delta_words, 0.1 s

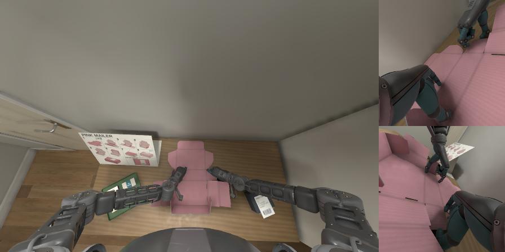R 171 943 10, -11 99 7, -87 -13 47, 30, tips 15 16 108, 16 77 108, 6 44 74, -10 40 66. L -48 934 7, 1 100 0, -50 1 -87, 45, tips 12 -6 124, 14 -88 125, 6 -44 73, -10 -40 65. Base. Head 0 69. Camera 951, 0 93 36, 100 0 0

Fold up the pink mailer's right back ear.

R left 10 up 10 near 2 tipleft 1 close 15t505504497i500500500m500500501r500500501 L left 7 down 16 near 5 tipleft 1 open 4t504502501i501497500m500500499r500500500 B500500500 E500500
